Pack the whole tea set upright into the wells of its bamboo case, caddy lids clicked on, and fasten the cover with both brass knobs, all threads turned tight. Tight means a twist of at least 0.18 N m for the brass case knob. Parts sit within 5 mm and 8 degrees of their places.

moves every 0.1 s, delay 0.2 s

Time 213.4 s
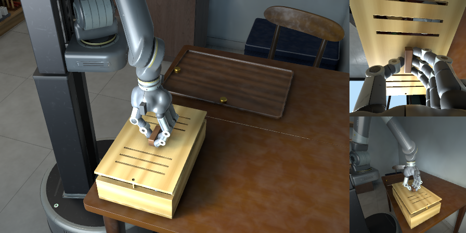C540 R489700464505600499595495469014t500482675i530519678m500519678r470519677e452556520

R500500500
hold
R500500501
R500501501
R500504500
R500508500
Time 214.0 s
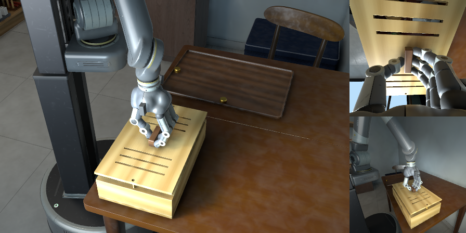C540 R489700464506600499595494469014t500482675i530519678m500519678r470519677e452556520

R500511500
R500509500
R500506500
R500503500
hold
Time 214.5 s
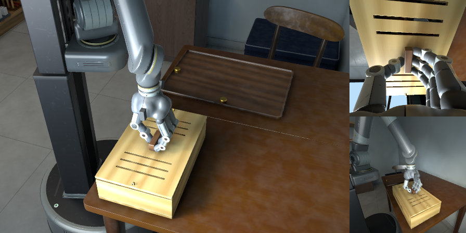C540 R489705464506600499595494468014t500482675i530519678m500519678r470519677e454558517

hold
R499500500t500512496i500493498m500493498r500494498
Rt500499500i500499500m500499500r500499500
Rt500498500i500501500m500501500r500501500
Rt500497500i500503500m500503500r500502500
Rt500497500i500504500m500504500r500504500
hold
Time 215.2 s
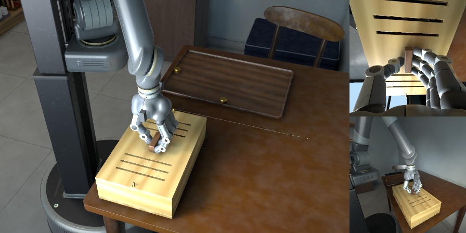C540 R489706464506600499595494468017t500480675i530520678m500520678r470520678e454558516

Rt500497500
Rt500497500
Ri500501500m500501500
Rt500498501
R501493500500500501500
R501482500500500502500t500498501
